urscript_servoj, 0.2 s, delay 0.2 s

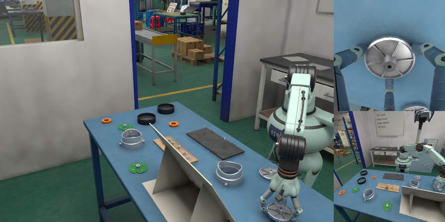R joints -37 65 50 -3 61 129, 535 412 26, 0 0 -100, -1 -100 0, 83, tips 0 -50 147, 43 24 146, -43 25 146. Torso joints 312. Base. Camera 1262 940 749, -44 -81 -39, -88 48 0
servoj([-0.6441, 1.1316, 0.8744, -0.0518, 1.0675, 2.2442])
rq_move(106)
set_thumb([0.000, -0.050, 0.147])
set_index([0.043, 0.024, 0.146])
set_middle([-0.043, 0.025, 0.146])
set_torso([0.312])
set_base([0.000, 0.000, 0.0000])

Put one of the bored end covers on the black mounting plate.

servoj([-0.5966, 0.8954, 1.1508, -0.0491, 1.0254, 2.1974])
rq_move(133)
set_thumb([0.000, -0.033, 0.144])
set_index([0.021, 0.012, 0.142])
set_middle([-0.021, 0.012, 0.142])
